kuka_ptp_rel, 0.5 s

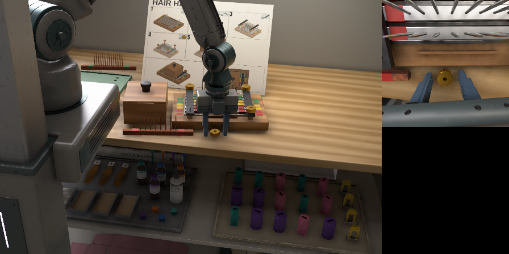R joints 27 60 -31 114 70 29 55, 328 -353 16, 0 0 -100, 24 -97 0, 44. Torso joints 585. Base. Camera -883 -466 716, 86 13 -49, 16 -99 2

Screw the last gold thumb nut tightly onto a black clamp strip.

PTP_REL {A1 0.08, A2 0.16, A3 0.13, A4 -0.07, A5 0.12, A6 -0.10, A7 -0.08}
GRIP(4.1)
